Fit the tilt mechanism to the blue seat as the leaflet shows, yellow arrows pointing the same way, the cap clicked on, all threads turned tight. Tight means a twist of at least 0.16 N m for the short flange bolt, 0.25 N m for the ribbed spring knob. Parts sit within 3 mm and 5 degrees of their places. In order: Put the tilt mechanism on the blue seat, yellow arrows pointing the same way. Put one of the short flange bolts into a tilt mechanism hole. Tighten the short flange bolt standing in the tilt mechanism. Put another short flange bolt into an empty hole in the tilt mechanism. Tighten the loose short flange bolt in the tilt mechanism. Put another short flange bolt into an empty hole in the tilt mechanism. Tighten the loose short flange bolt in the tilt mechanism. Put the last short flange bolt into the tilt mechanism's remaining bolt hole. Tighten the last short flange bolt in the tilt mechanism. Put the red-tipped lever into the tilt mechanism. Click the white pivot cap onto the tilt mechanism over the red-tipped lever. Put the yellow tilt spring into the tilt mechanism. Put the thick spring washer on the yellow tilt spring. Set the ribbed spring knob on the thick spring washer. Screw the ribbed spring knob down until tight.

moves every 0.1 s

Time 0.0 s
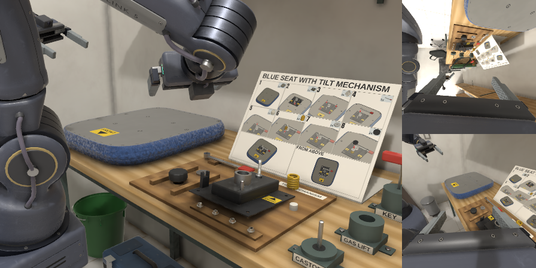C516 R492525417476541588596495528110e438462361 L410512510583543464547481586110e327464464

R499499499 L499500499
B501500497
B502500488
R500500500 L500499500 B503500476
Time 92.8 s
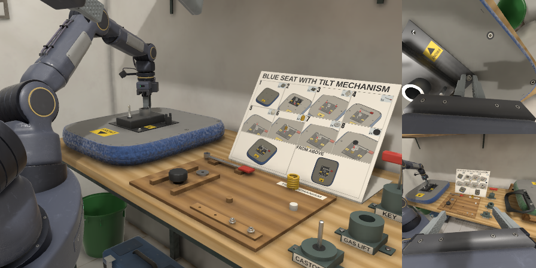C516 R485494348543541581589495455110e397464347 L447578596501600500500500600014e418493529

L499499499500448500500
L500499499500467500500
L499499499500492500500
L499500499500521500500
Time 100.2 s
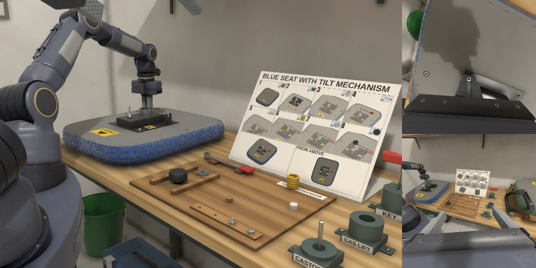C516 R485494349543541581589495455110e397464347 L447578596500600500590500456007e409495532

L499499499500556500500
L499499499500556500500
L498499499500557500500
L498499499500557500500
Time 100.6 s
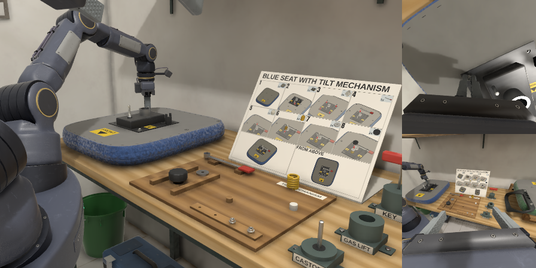C516 R485494349543541581589495455110e397464347 L448578596501600500526500404007e406496534

L498499499500556500500e491505504
L498499499501555500500
L498499499501555500500
L498499499500557501500
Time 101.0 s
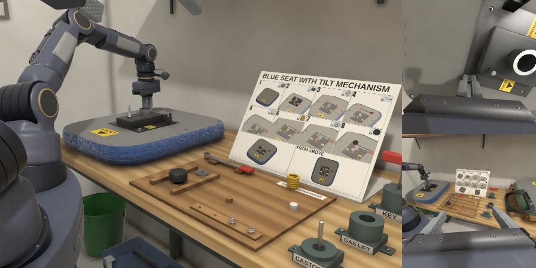C516 R485494349543541581589495455110e397464347 L448578596501600500446500416007e403498535

L498499500500556501500
L499499500501555500500
L499499500501551500510e491506504
L499499500500533500507
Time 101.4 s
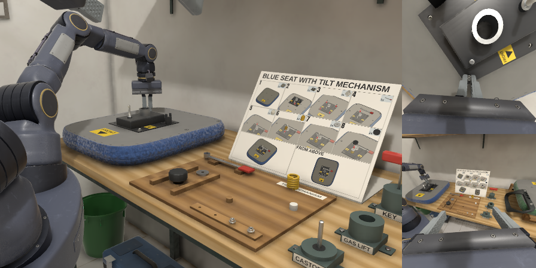C516 R485494348543541581589495455110e397464347 L447578596500600500401500487007e400500537

L499499500500513500500
hold
hold
hold
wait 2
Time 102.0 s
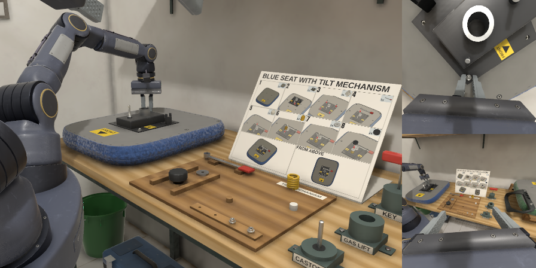C516 R485494349543541581589495455110e397464347 L447578596500600500400500492014e400501537

L499499499500477500500
L499499499500453500500
L500499499500445500500
L500499499500445500500
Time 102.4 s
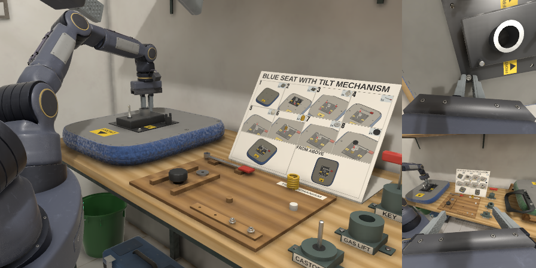C516 R485494348543541581589495455110e397464347 L447578596500600500419500442014e402499536

L500499499500444500500
L500498499500444500500
L500498499500444500500
L499499499500443500500
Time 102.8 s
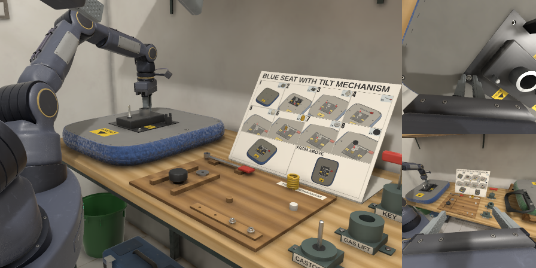C516 R485494348543541581589495455110e397464347 L447578596500600500490500401014e405497534

L499500499500445500500e504497498
L499499500500444500500
L500499499500445500500
L500499499500445500500
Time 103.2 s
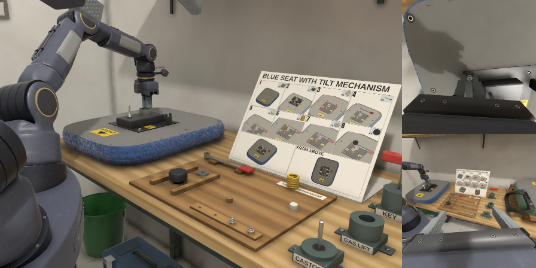C516 R485494349543541581589495455110e397464347 L447578596500600500567500426014e408495533

L499499499500444500500
L499499500500444500500
L500499499500444500500
L500499499500444500500
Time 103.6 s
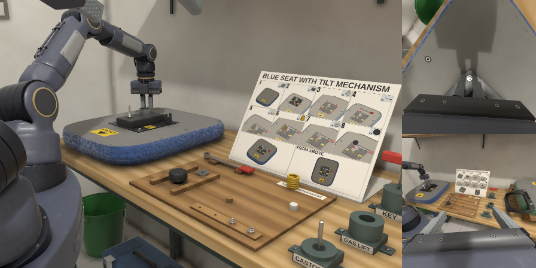C516 R485494348543541581589495455110e397464347 L447578596500600500600500501014e412494531

L500499499500445500500
L500499499500444500500e505499498
L499499499500444500500
L499499500500445500500
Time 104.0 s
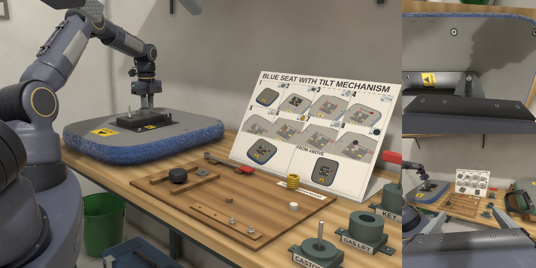C516 R485494348543541581589495455110e397464347 L447578596500600500568500574014e415493530

L499499500500443500500
L500499499500444500486
L500499499500445500500
L500499499500448500500
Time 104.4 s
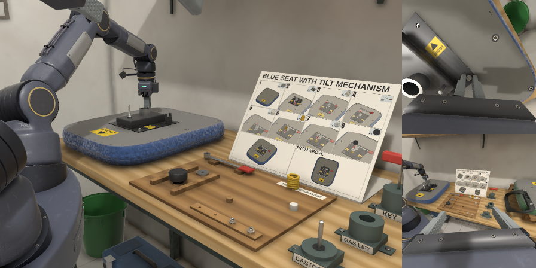C516 R485494348543541581589495455110e397464347 L447578596500600500500500600014e419493529

L499499499501467500500
L499499499501492500500
L499499499500522500500
L499499499500544500500
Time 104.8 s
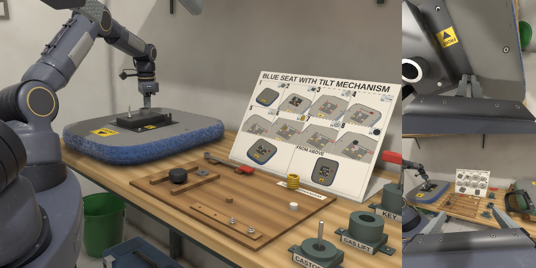C516 R485494349543541581589495455110e397464347 L447578596500600500474500597008e420493528

L499499499500555500500
L499499499500555500500
L499499499500556500500e488502505
L499499499500556500500
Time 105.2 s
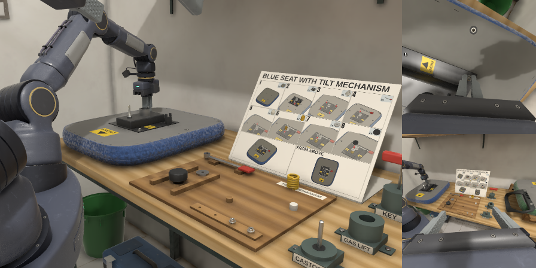C516 R485494349543541581589495455110e397464347 L447578596500600500544500590008e416493530

L499499499500556500500
L499499499500555500500
L499499499500557500500
L499499499500555500500
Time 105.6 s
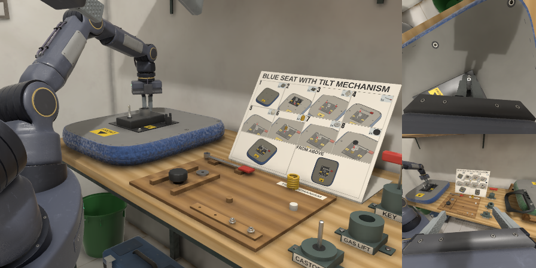C516 R485494349543541581589495455110e397464347 L447578596500600500596500527008e412494531

L499499499500556500500
L499499499500556500500
L499499499500556500500
L499499499500557500500e489504505
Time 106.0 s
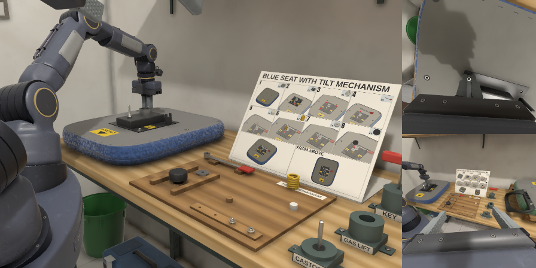C516 R485494349543541581589495455110e397464347 L447578596500600500579500438008e409495533

L499499499500557500500
L499499499500556500500
L498499499500555500500
L498499499500557500500
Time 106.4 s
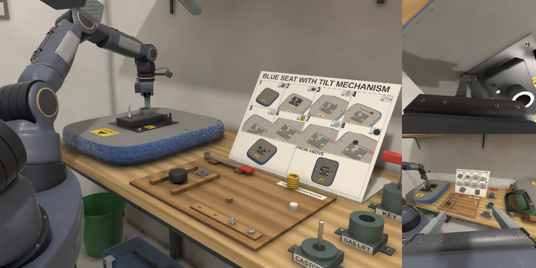C516 R485494348543541581589495455110e397464347 L448578596500600500505500400008e405497534

L498499499500555500500
L499499499500556500500
L499499499500555500500
L499499500501556500500
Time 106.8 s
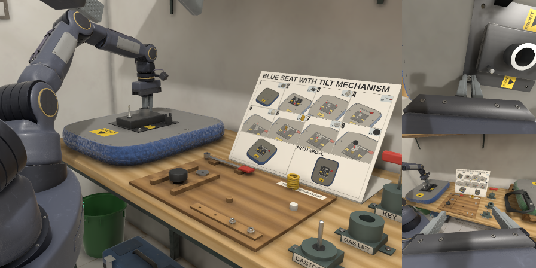C516 R485494348543541581589495455110e397464347 L447578596500600500430500428008e403498536

L499499500501556500500e491506504
L499499500501552500510
L499499500500533500506
L499499500500512500500
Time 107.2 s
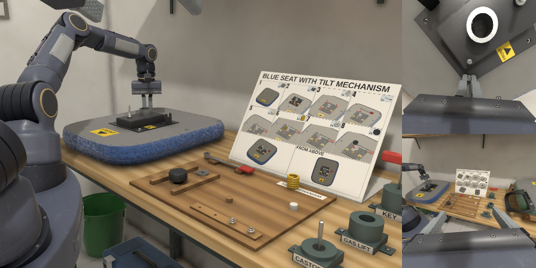C516 R485494348543541581589495455110e397464347 L447579596500600500400500490008e400500537

hold
hold
hold
hold
hold
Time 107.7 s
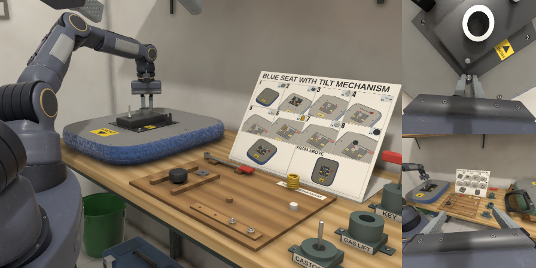C516 R485494349543541581589495455110e397464347 L447579596500600500400500492014e400501537

L500499499500477500500
L499499499500455500500
L499498499500447500500
L500499499500446500500
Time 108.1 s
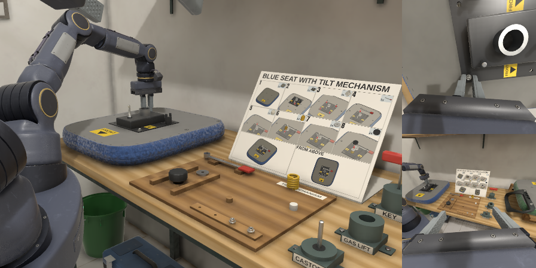C516 R485494348543541581589495455110e397464347 L447578596500600500425500434014e402499536

L500499499500445500500
L500499499500446500500
L500499499500446500500e504497497
L500499499500445500500
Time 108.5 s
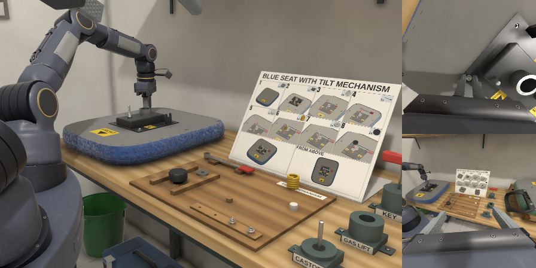C516 R485494348543541581589495455110e397464347 L447579596500600500496500400014e405497535

L499499499500446500500
L500499499500447500500
L499499499500445500500
L499499499500445500500
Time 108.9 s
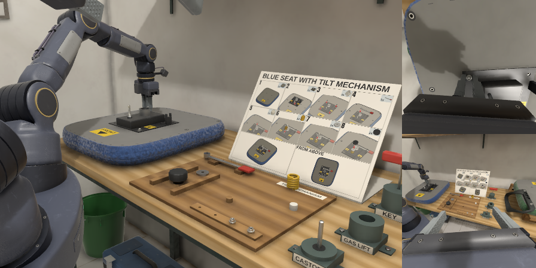C516 R485494348543541581589495455110e397464347 L447578596500600500562500421014e408495533

L499499499500446500500
L500499500500445500500
L500499500500446500500e505499498
L500499499500445500500
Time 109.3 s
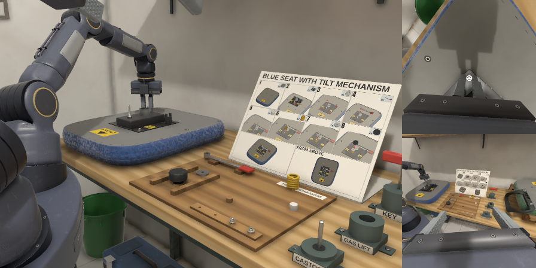C516 R485494348543541581589495455110e397464347 L447579596500600500600500501014e411494532

L499499499500446500500
L499499499500447500500
L500499499500446500500
L500499499500446500500
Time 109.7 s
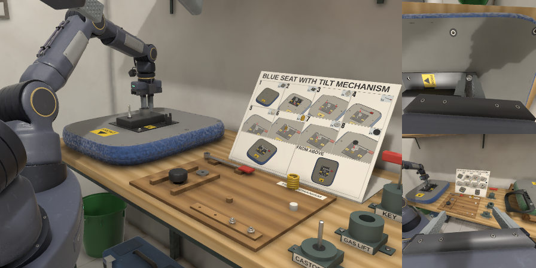C516 R485494348543541581589495455110e397464347 L447578596500600500576500565014e415493530

L500499499500445500500
L499499500500447499486
L499499500500446500500
L499499499500450500500
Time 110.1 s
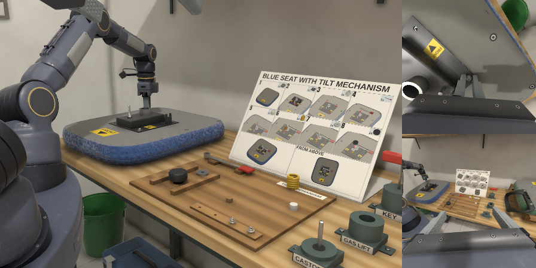C516 R485494348543541581589495455110e397464347 L447578596500600500494500600012e418493529

L500499499500468500500
L499499499500492500500
L499499499501521500500e493499502
L499499499501544500500
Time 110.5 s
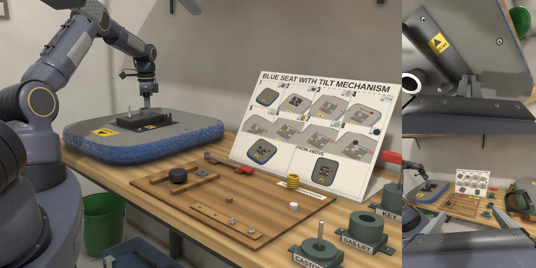C516 R485494349543541581589495455110e397464347 L447578596500600500499500600007e419493528

L499499499500554500500
L499499499500554500500
L499499499500555500500
L499499499500554500500
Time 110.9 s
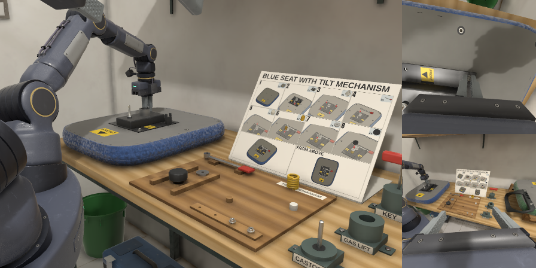C516 R485494349543541581589495455110e397464347 L447578596500600500572500569007e415493530

L499499499500555500500
L499499499500554500500
L499499499500555500500
L499499499500555500500e490503504
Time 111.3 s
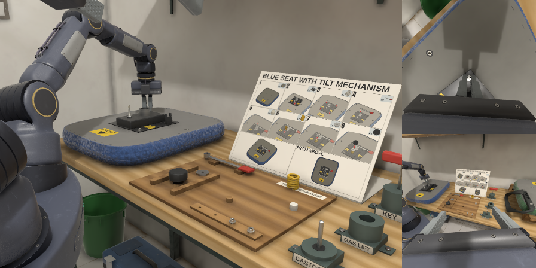C516 R485494349543541581589495455110e397464347 L447579596500600500600500494007e412494531

L499499499500554500500
L499499499500553500500
L499499499500555500500
L499499499500555500500
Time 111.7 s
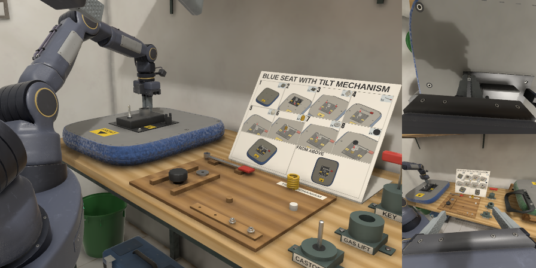C516 R485494349543541581589495455110e397464347 L448579596500600500565500424007e408495533

L499499499500554500500
L499499499500554500500
L498499499501554500500e490504504
L498499499501555500500
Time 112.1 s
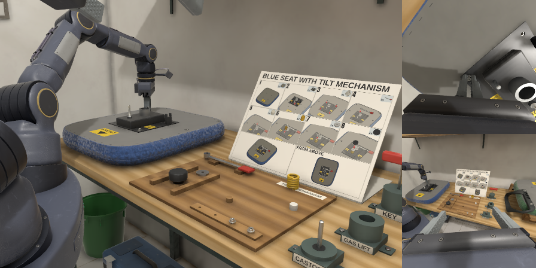C516 R485494348543541581589495455110e397464347 L447579596500600500489500401007e405497534

L498499499500554500500
L499499499500552500500
L499499499500532500500
L499499499500512500500
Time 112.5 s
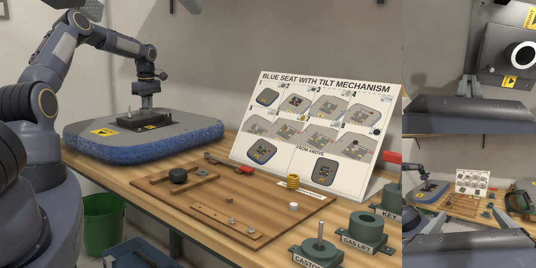C516 R485494349543541581589495455110e397464347 L447579596500600500436500423008e403498536

hold
hold
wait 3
L500499499500521500500
L500499499500543500500
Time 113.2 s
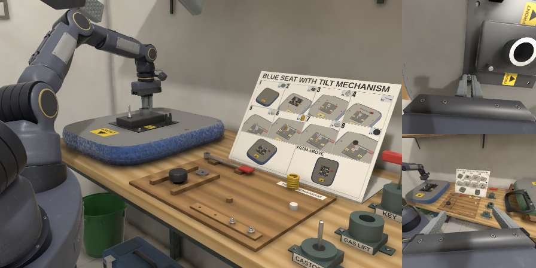C516 R485494349543541581589495455110e397464347 L447579596500600500433500426008e402499536

L500499499501552500500
L499499499501549500500
L499499499500531500500
hold
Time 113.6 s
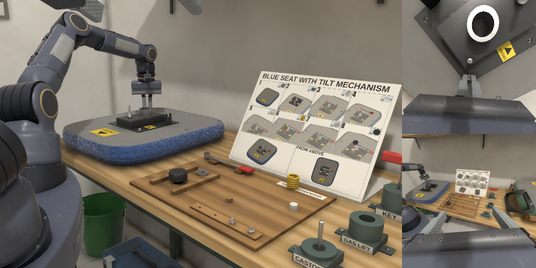C516 R485494349543541581589495455110e397464347 L447579596500600500401500489008e400500537

L499499498500503500500
hold
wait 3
L499499498500500500510
hold
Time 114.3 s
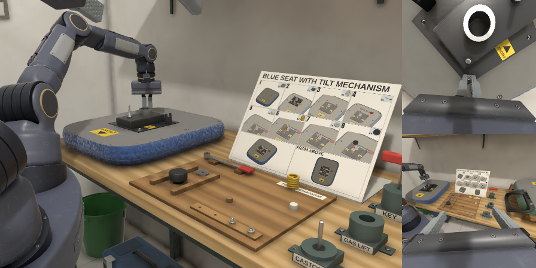C516 R485494349543541581589495455110e397464347 L447579596500600501400500491008e400500537

hold
hold
L499499499
hold
hold
